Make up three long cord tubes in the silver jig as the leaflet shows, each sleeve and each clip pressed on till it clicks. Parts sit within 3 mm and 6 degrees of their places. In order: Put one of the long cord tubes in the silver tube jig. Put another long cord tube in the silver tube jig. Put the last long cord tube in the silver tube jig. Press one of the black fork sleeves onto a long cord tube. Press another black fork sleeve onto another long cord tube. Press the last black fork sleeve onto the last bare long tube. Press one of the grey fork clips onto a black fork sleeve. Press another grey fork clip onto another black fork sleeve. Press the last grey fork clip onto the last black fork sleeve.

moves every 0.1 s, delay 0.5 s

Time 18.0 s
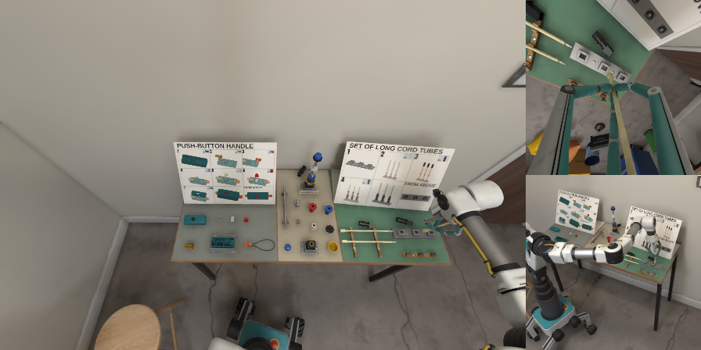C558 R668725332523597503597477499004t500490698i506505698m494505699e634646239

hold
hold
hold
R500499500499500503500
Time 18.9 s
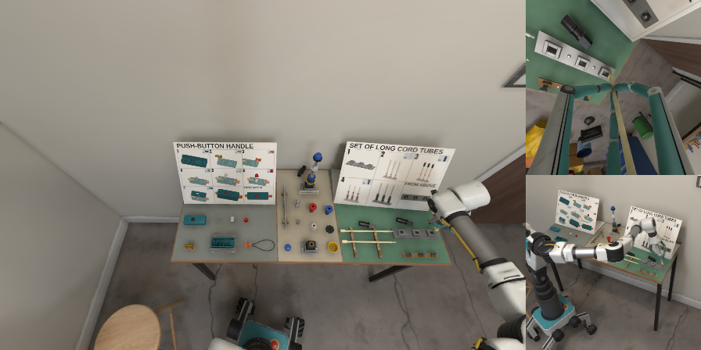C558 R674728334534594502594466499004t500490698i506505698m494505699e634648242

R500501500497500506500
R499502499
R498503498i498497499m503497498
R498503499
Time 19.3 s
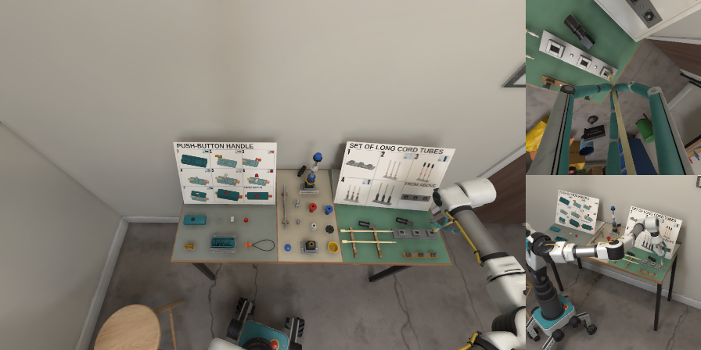C558 R675729334525597497597475501004t500490698i506505698m494505699e632648248

R498505499
R499506499
hold
R499502500t500502500i499499500m502499500
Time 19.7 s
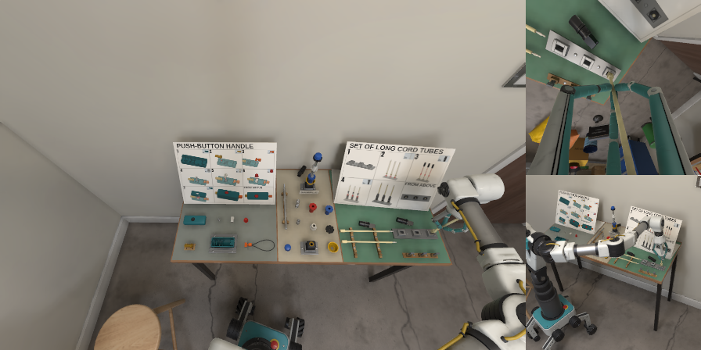C558 R675730334519598494598481502004t500490698i506505698m494505699e630648251

hold
Rm502499499
Rt500503499i498498499m503497498
hold
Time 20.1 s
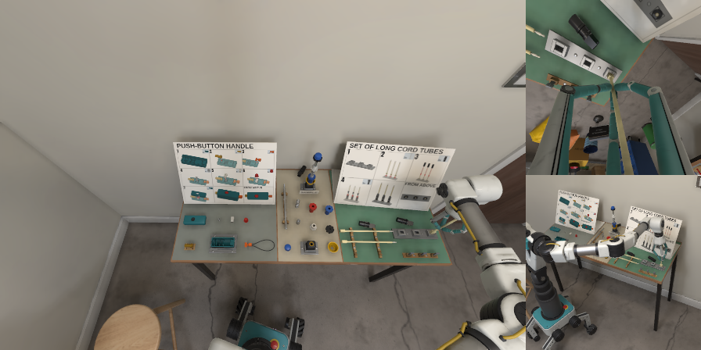C558 R675732334519598494598482502004t500490698i507504698m494504698e630649251

hold
R498501499
R498504499m503499499
R498504499t500501500i499500500m501499500
Rt500499500i501500500m499500500
Rt500498500i501501500m499500500
Rt500498500i502501500m498501500
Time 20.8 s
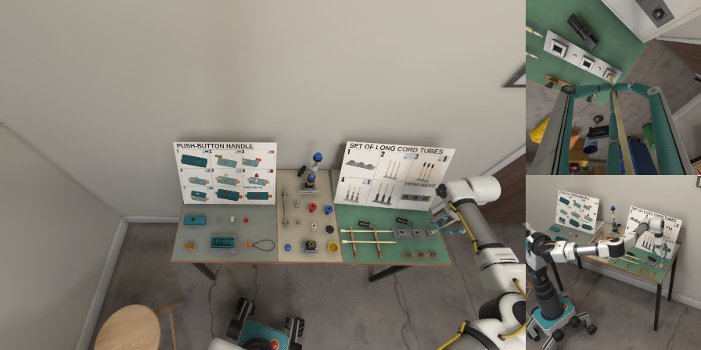C558 R675733334519598494598482502004t500490699i507505699m494504698e630650252

Rt500497500i503501500m498501500
Rt500496500i505503500m495503500
Rt500496500i505503500m495503500
Ri504502501m496502501
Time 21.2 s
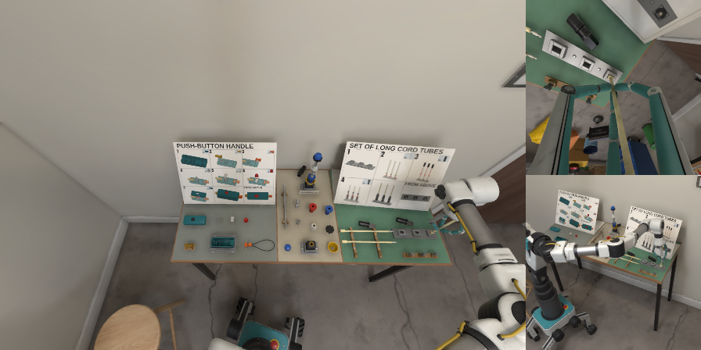C558 R675734334519598494598481502006t500490699i507505699m493505699e630650252

Rt500499501m497501501
Rt500499501
hold
hold
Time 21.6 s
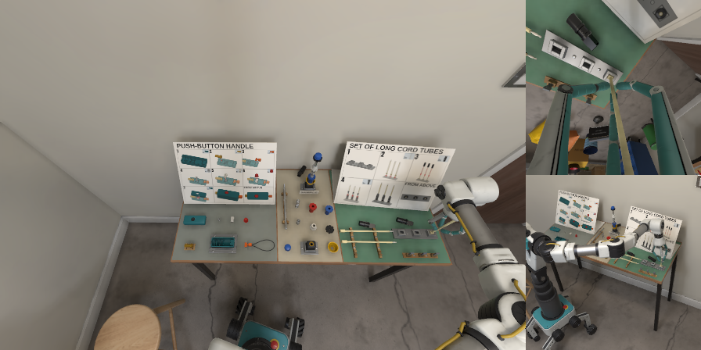C558 R675734334519598494598481502017t500484699i512508699m488508699e630650252

hold
hold
R498498499
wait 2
R489492499
R480486498500500501500t500501500m501500500
R470484497501500503500e503491492
R464487496502500507500
R457494493503500513500
R451501491503500519500
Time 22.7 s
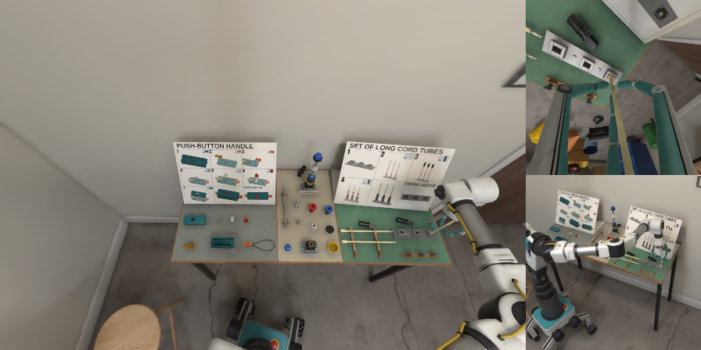C558 R675734334519598494598481502021t500483700i515509700m485509700e630650251

R447505490504499523500
R445508490505499525500
R444509490505499526500
R443510489505500526500e506510483
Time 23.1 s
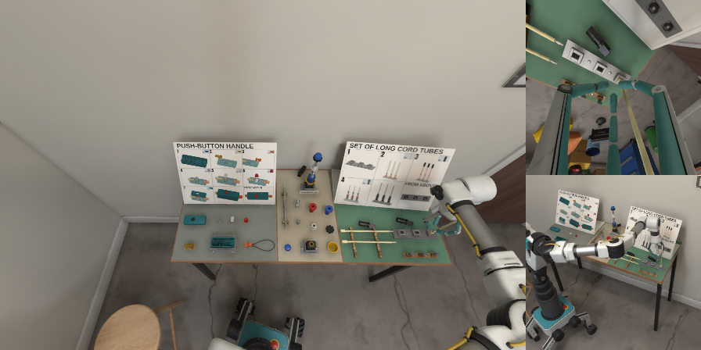C558 R666730333515599495599486502020t500484700i515509700m486509700e632648248

R443510489505500526500
R443510490505500526500
R444510490505500526500
R444510490505499526500
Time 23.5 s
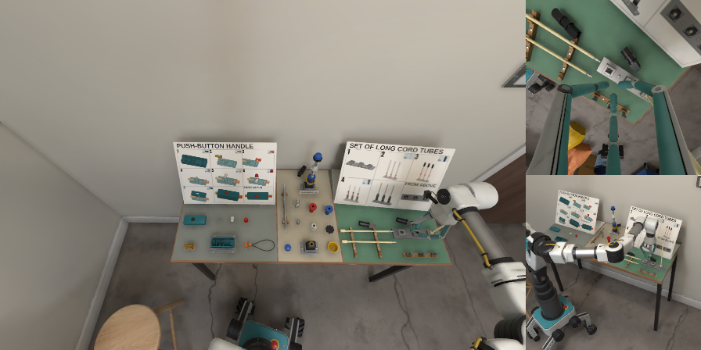C558 R645733331487599500599513503020t500484700i515509700m486509700e635650240

R444511489505500526500
R445511490505500525500
R452510491505500522500e501515493
R461508493504500518500
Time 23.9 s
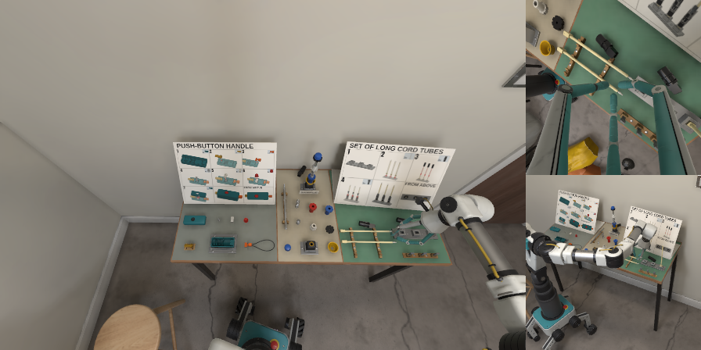C558 R628736328463593505593536504020t500484700i515509700m486509700e636652236

R474504495503500512500
hold
hold
hold
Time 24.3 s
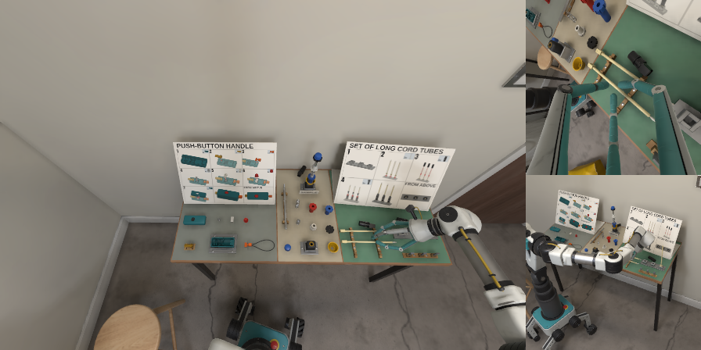C558 R607739325437577510578562507020t500484700i515509700m486509700e637659230

hold
hold
R496508499500499500500
R493516500
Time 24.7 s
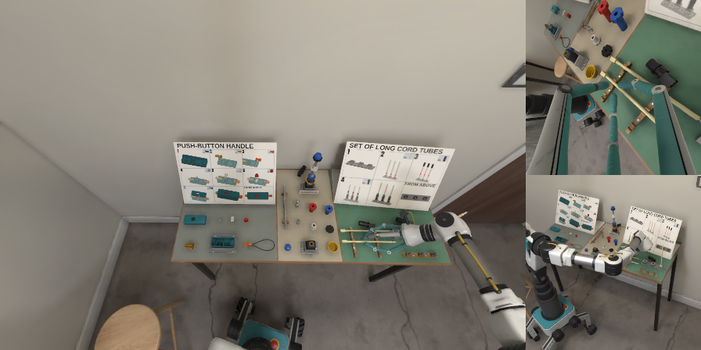C558 R601741325430570512571570509020t500484700i515509700m486509700e637661230

R492520500
R493517500499499499500
R493514500
R493512500
R495508500500500500500
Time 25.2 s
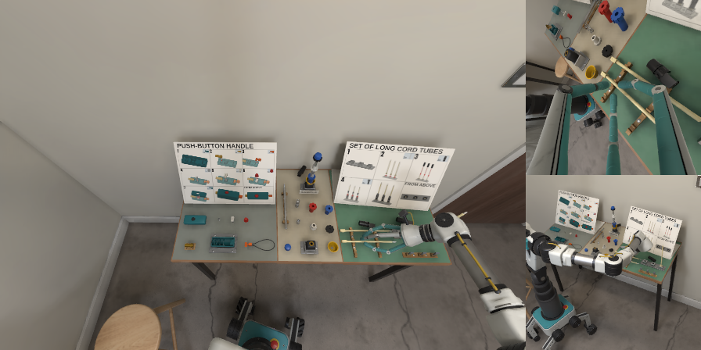C558 R600743325429570511571570509020t500484700i515509700m486509700e637662230

hold
hold
Rt500503500i497498500m502498500
Rt500506500i495497500m504497500
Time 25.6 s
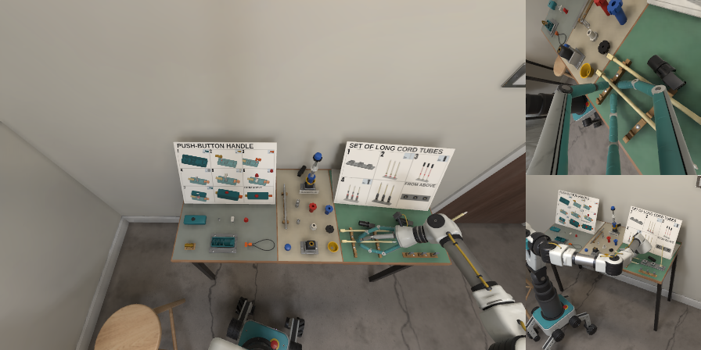C558 R598748325429570510571570509020t500484700i515509700m486509700e637663232

R499499499i495497500m504497500
Rt500504500i496497500m504497500
Rt500504498i496497498m504498498
Rt500505498i494496497m505497498
Rt500505498i494497497m504498498
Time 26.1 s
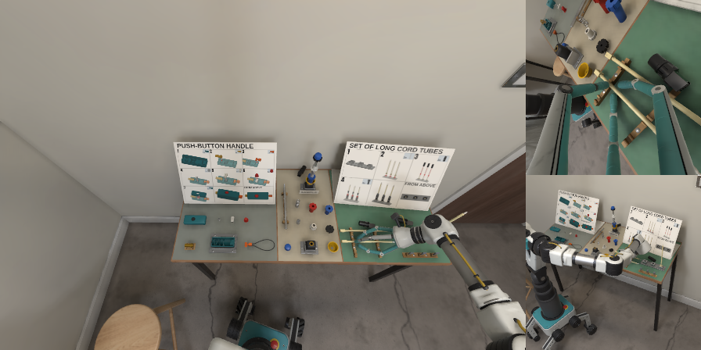C558 R597750325429570510571570509019t500485700i514508700m487508700e637664233

R499495499t500506498i493496497m505497498
R499490499
R499485500t500505499i492496497
R499481500
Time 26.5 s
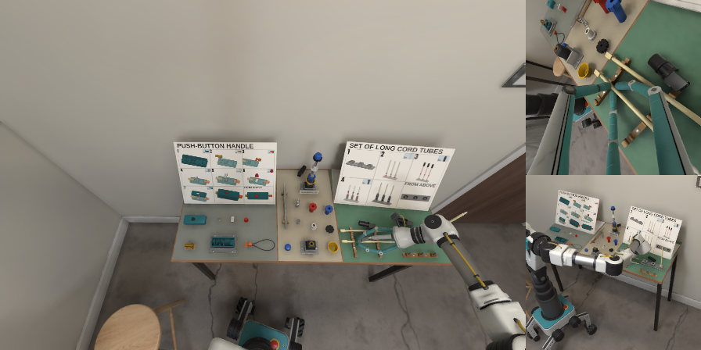C558 R597750325429570510571570509008t500489700i509505700m492504699e637664233

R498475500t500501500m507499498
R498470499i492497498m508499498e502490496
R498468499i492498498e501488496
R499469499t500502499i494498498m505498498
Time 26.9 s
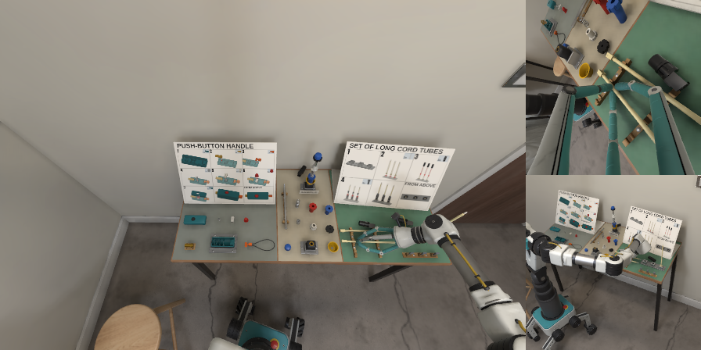C558 R598748325429570510571570509004t500493698i509504699m492503698e637664232

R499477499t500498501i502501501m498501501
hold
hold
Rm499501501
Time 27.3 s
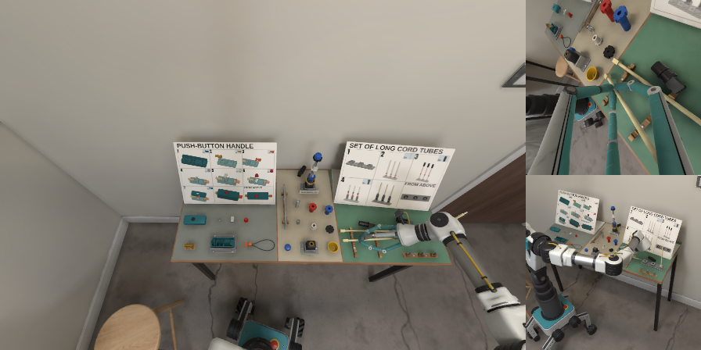C558 R597739325429570510571570509000t500494698i505503698m495503698e637660230

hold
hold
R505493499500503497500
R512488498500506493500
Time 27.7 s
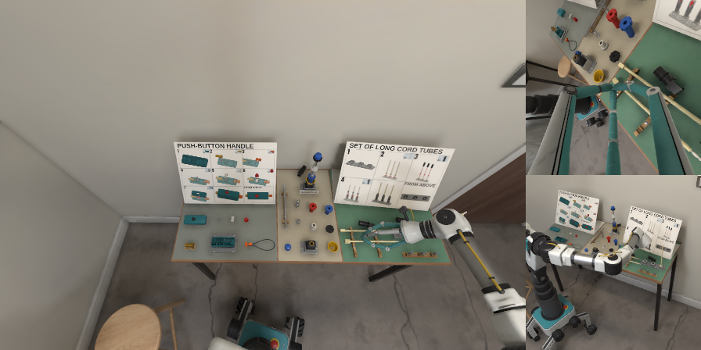C558 R598735325429570510571570509003t500492699i507504699m493504699e638659229

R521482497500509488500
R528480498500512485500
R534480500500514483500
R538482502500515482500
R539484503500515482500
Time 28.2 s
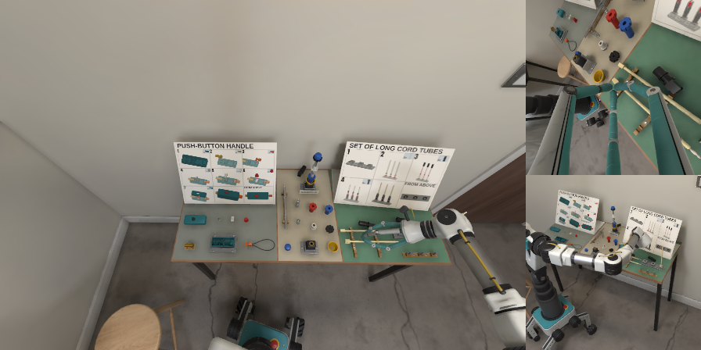C558 R599734325430571511572569508004t500492699i507504699m492505700e638659229

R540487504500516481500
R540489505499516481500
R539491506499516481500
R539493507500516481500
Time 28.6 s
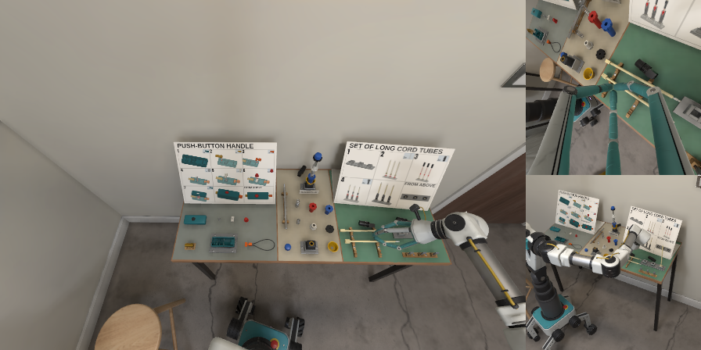C558 R609729326445581519582557498004t500492699i507504699m492505700e639656222

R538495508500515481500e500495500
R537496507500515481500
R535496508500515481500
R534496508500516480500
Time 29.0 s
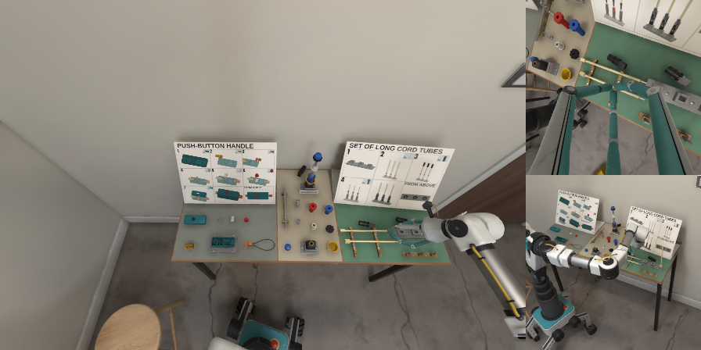C558 R624726328466590526590539483004t500492699i507504699m492505700e639654217

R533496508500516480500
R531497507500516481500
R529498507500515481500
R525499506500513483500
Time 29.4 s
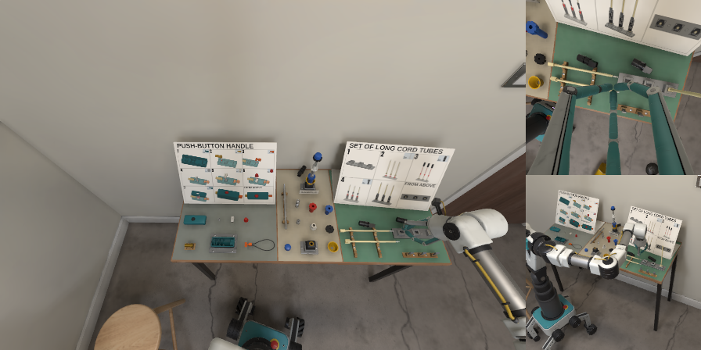C558 R638725330490595529592520467004t500492699i507504699m492505700e639652216

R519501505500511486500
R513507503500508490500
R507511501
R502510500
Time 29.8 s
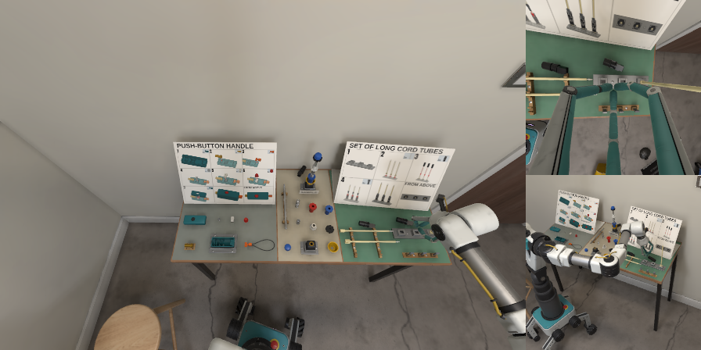C558 R650724332515595528587501451004t500492699i507504699m492505700e639651219

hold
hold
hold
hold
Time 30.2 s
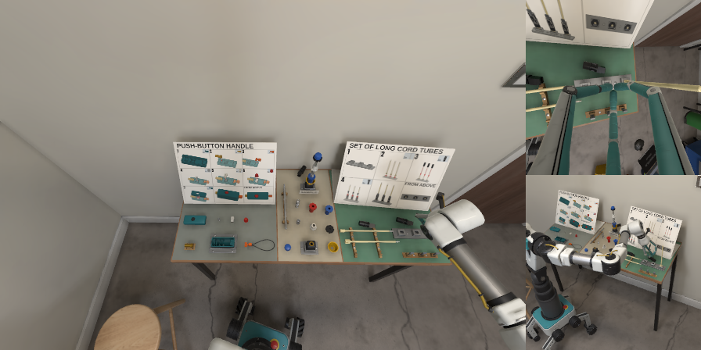C558 R658725334531591525580489442004t500492699i507504699m492505700e638652223

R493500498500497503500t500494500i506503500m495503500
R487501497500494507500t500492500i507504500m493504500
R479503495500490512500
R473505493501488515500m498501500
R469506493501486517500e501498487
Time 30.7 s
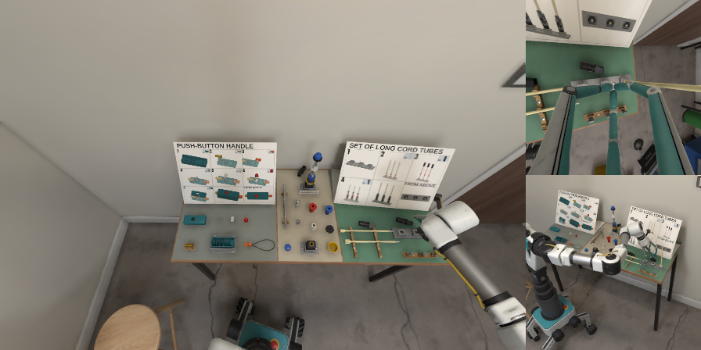C558 R659728334533591525580488441004t500492699i507504699m492505700e638653224

R468507492501485518500
R467507493501484519500
R467507494501484519500
R467507493500484519500
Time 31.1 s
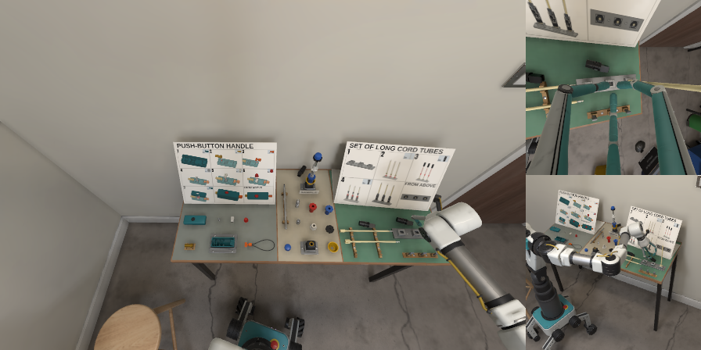C558 R655729333526593527583492445018t500484699i513507699m486508700e638653222

R467507493500484519500
R467508494500484519500
R467509494500484519500
R467509494501485519500
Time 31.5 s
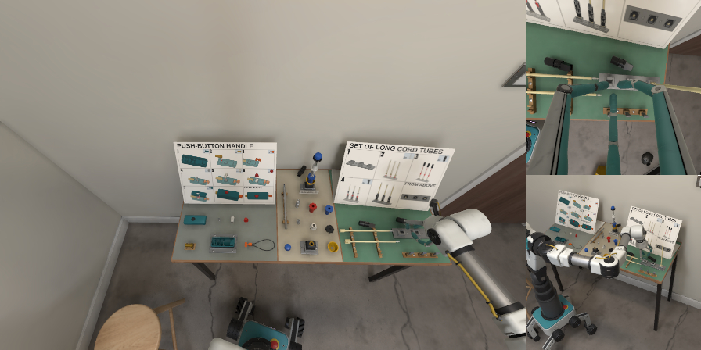C558 R644732332504595530591509459019t500484699i514508699m486508700e639653218

R467508495501485519500
R466508495501485520500
R466509495501484519500
R466509495500484519500
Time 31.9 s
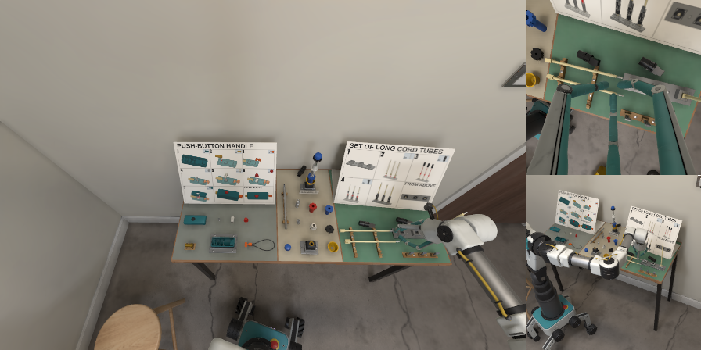C558 R632735330479594528593529475019t500484699i514508699m486508700e639654218

R467509495500485518500
R470508496500487516500e496510526
R475506497501489514500
R484503498501493509500
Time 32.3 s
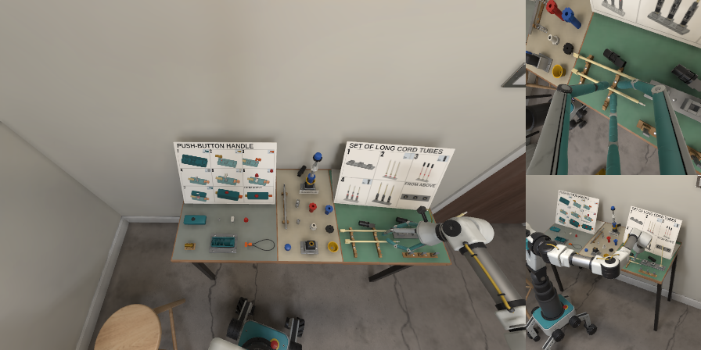C558 R619738328452585522586550493019t500484699i514508699m486508700e638657223

R491501498
hold
hold
hold
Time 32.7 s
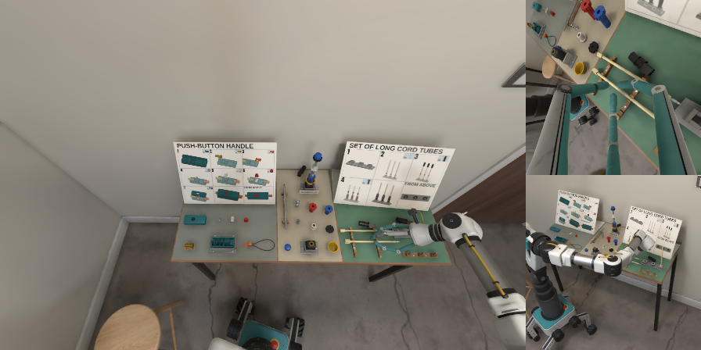C558 R609740326436575514577564505019t500484699i514508699m486508700e638660228

hold
hold
R495507500
R492515500
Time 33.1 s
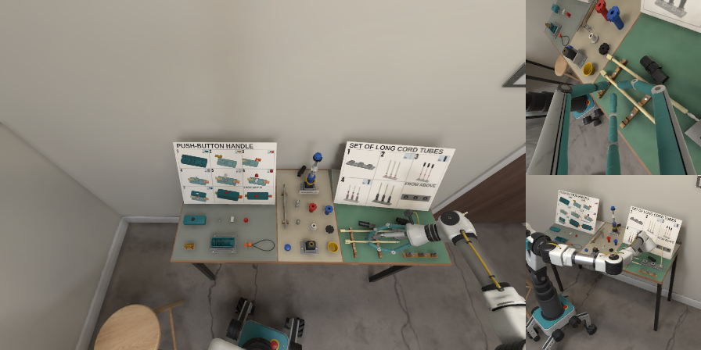C558 R605741325429570511571570510019t500484699i514508699m486508700e637660231

R490519500
R491517500
R492514500
R493511500
R495507500
hold
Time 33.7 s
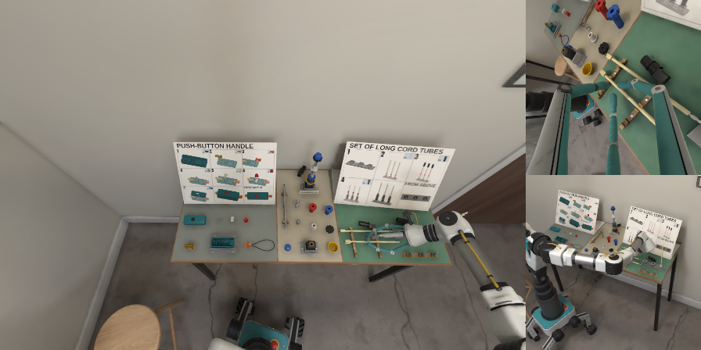C558 R603744325429570510571570510019t500484699i514508699m486508700e637662232

R498501499
Rt500502500i498499500m503498500
Rt500504500i496498500m505497500
Rt500504500
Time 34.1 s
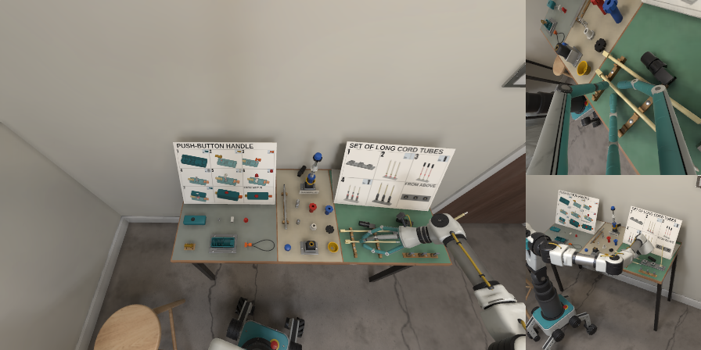C558 R601748325429570510571570510019t500484699i514508699m486508700e637663232

Rt500504500i496498500m504498500
Rt500501499i498499499m502499499
Rt500504498i495497498m506496497
R499498499t500504498
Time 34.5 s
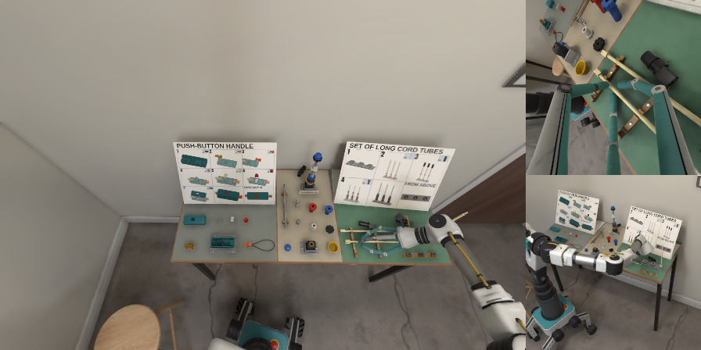C558 R601749325429570511571570510018t500484699i514508699m487508700e636664233

R499494499t500504499i495497498m505497498
R499490499
R499485500i495497498
R498481500
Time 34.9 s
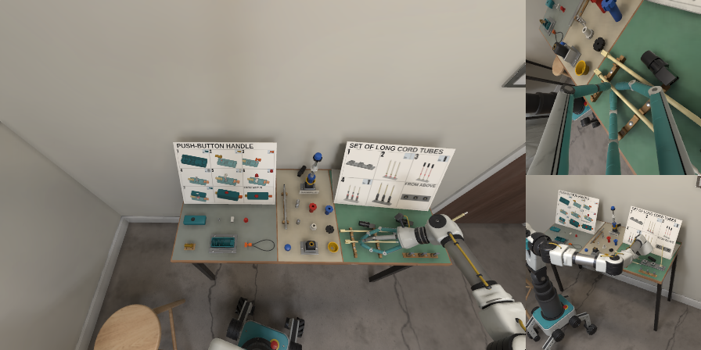C558 R601749325429570511571570510009t500488699i509505699m492505699e637664233

R498475500m505498499
R498470499500499500500m505499499e501489498
R499467499i494498498
R499469499m505499498
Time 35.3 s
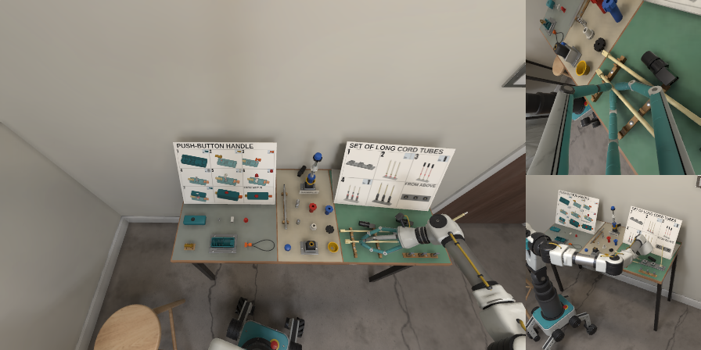C558 R601748325429570511571570510006t500490698i509505699m493504698e637663232

R499478499
hold
hold
Rt500501500
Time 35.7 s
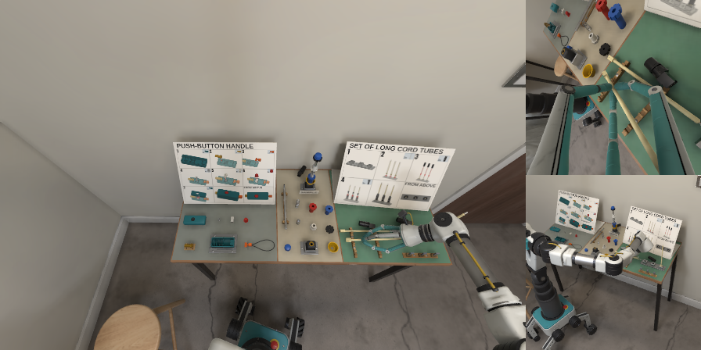C558 R601740325429570510571570510005t500490698i509504698m494503699e637660230

hold
hold
R505496501501498496500m506499498
R512494502502496491500
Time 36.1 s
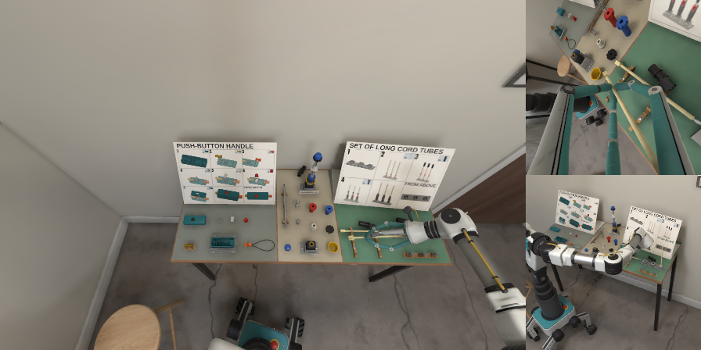C558 R601734325429570510571570510004t500491698i508504698m494503698e637658230

R521491504503494486500
R528489504504492482500
R533488505504491479500
R536487506505491477500
